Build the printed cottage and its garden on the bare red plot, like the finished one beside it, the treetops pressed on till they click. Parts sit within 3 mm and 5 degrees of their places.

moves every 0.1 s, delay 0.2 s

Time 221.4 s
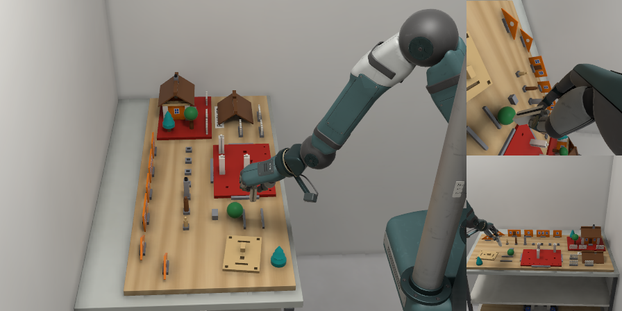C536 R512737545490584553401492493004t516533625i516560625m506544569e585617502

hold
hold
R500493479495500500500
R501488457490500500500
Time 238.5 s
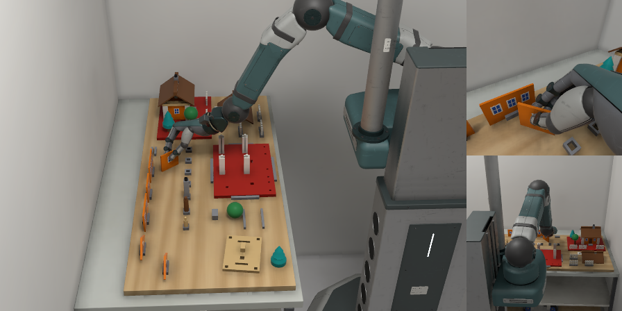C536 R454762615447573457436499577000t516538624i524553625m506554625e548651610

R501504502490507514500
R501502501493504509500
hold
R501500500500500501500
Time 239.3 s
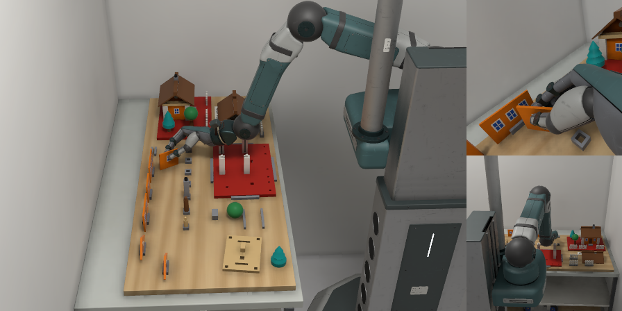C536 R454762615427550453446500584000t516538624i524553625m506554625e545659611

R505439513502501498500
R511449527504503495500
R516468543506504492500
R521486555507505490500
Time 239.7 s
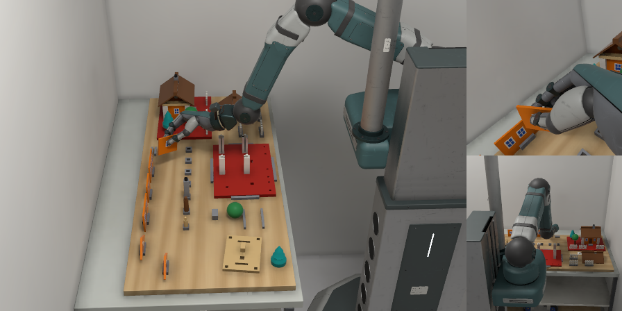C536 R455747617427551454447499584000t516538624i524553625m506554625e551646611

R523496562508506489500
R522498560507505489500
R515499539504503492500
hold
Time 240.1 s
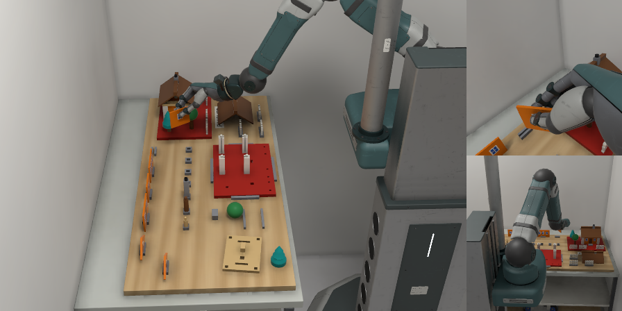C536 R463739638432564465452498588000t516538624i524553625m506554625e560634619

R501500503
hold
hold
hold
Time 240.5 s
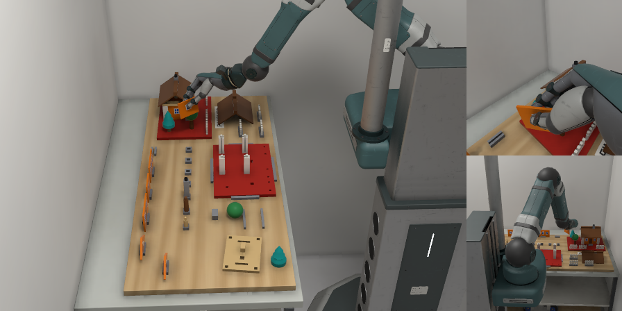C536 R467739648436570469455498589000t516538624i524553625m506554625e563633623

R501501500497504507500
R502502501493506512500
R502502501494505509500
R501500500498502504500
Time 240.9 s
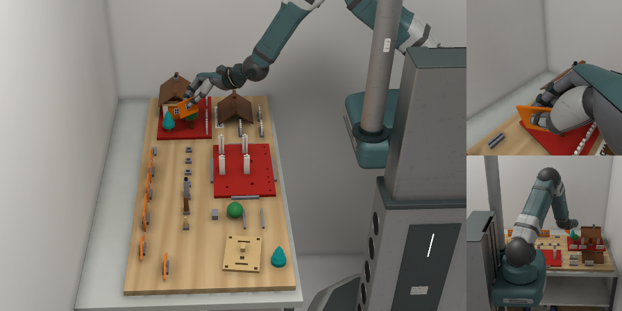C536 R466739648433568469456498590000t516538624i524553625m506554625e562633623

hold
hold
hold
B494500500
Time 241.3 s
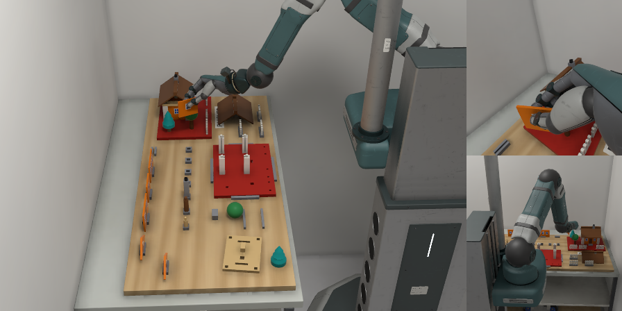C536 R467739648426560469460499592000t516538624i524553625m506554625e561635623

B484500500
R500499499 B471500499
B459500499
B449500499
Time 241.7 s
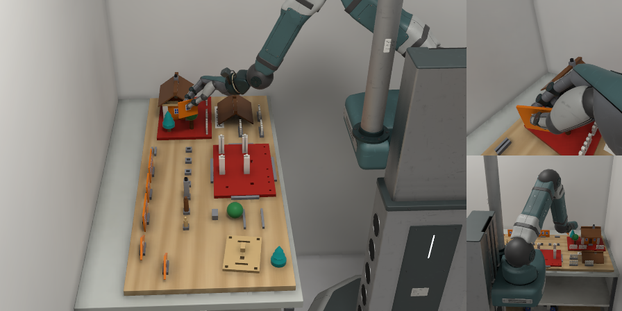C536 R467739646426560469460499592000t516538624i524553625m506554625e561635621

B441500499
B436500498
B432500498
B430500498
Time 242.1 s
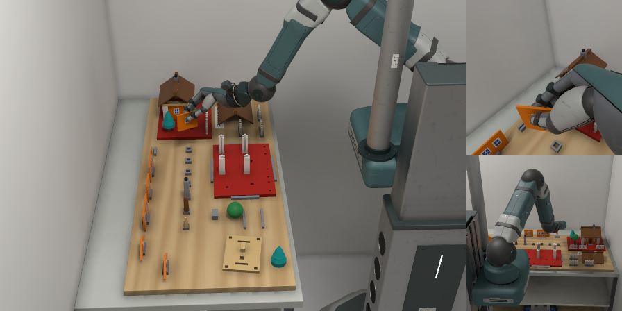C536 R468739627426560469461499592000t516538624i524553625m506554625e562635602

B430500498
B433500498
B439500498
B446500499
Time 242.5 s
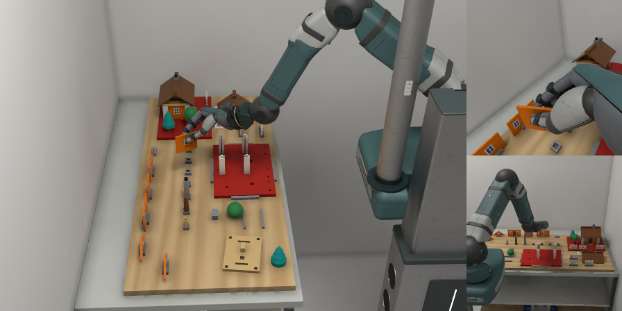C536 R469739600426560470461499592000t516538624i524553625m506554625e563635574

B455500499
B466500499
B478500499
B490500500
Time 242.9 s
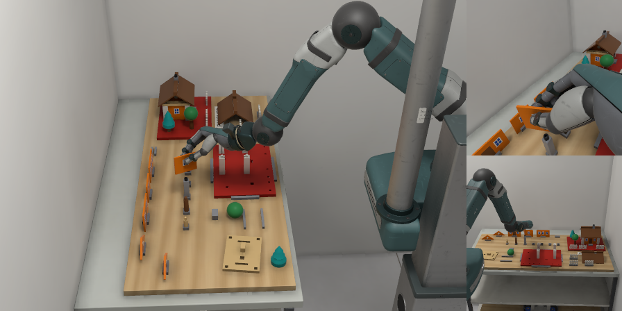C536 R470739577426560470461498592000t516538624i524553625m506554625e564635551

hold
hold
hold
hold
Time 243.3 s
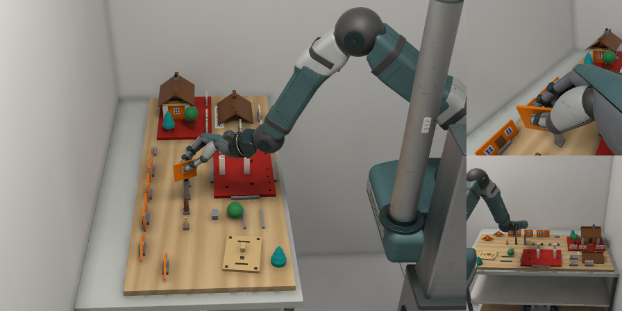C536 R470739572426560470462499592000t516538624i524553625m506554625e564635546

hold
hold
R510494518500504500500
R521489537500507500500
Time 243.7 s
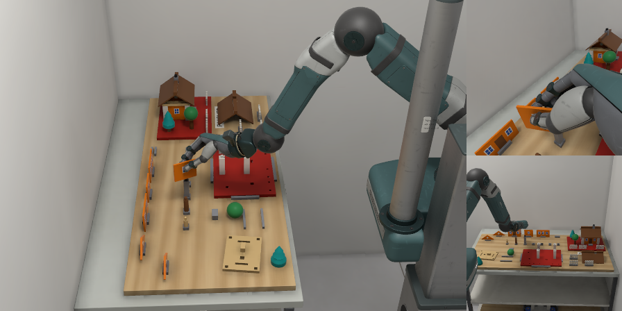C536 R470739572426560470461499592000t516538624i524553625m506554625e564635546

R528490550500510500500
R530496553500511500500
R530500555500511500500
R530500556500511500500
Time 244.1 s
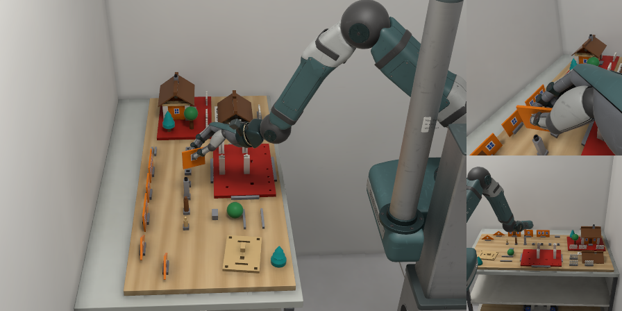C536 R476736584424560476469499595000t516538624i524553625m506554625e568632550

R531500556500511500500
R531500556500511500500
R531500556500511500500
R530502554500511500500
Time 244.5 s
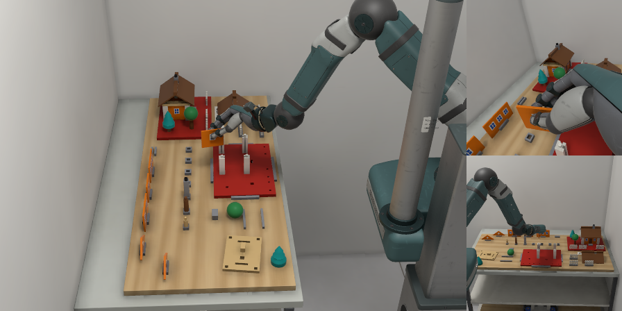C536 R488736606421560488484499599000t516538624i524553625m506554625e573632559

R523512540500508500500
R515522525501505500500
R507519511
R503508505
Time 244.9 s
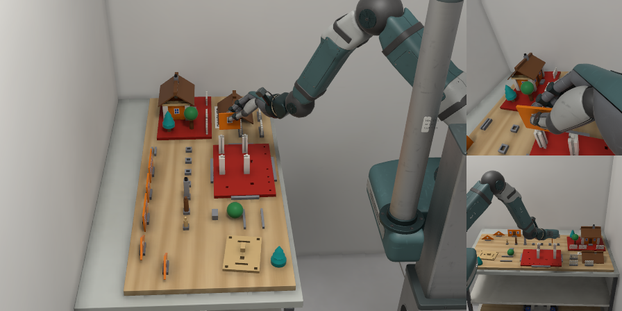C536 R499738627420560499498499600000t516538624i524553625m506554625e578634567

hold
hold
hold
hold
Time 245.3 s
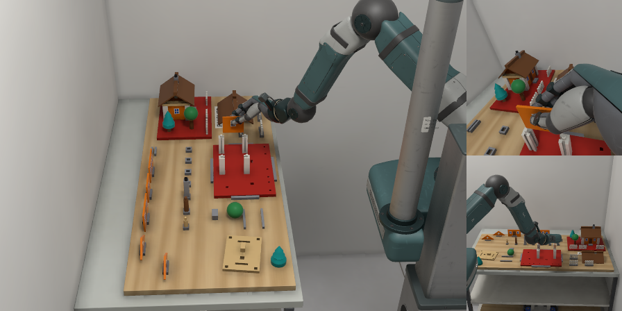C536 R501742630420560501500498600000t516538624i524553625m506554625e577638570

R500502499
R500504499
R500507500499500500500
R500507500
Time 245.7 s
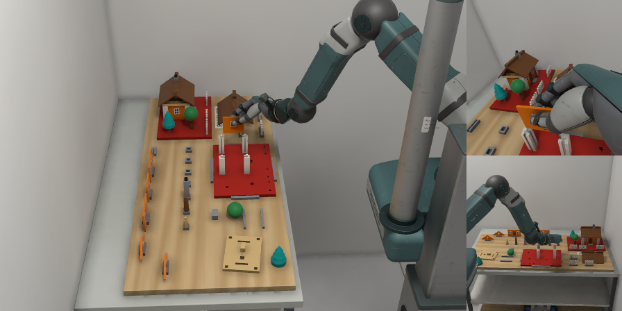C536 R501743630420560501500498600000t516538624i524553625m506554625e577638570

R500508500
R500507500
R500505500
hold
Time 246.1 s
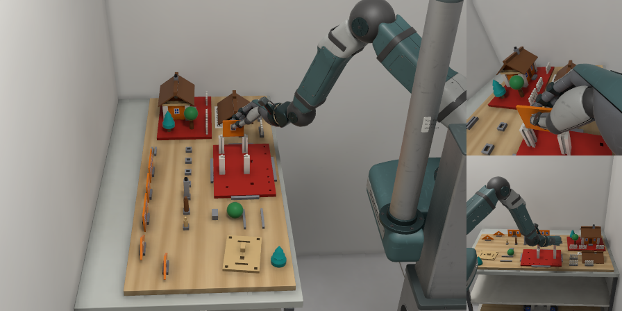C536 R501746630420560501500499600000t516538624i524553625m506554625e576640571

hold
hold
R501508500
R501517500
R501525500
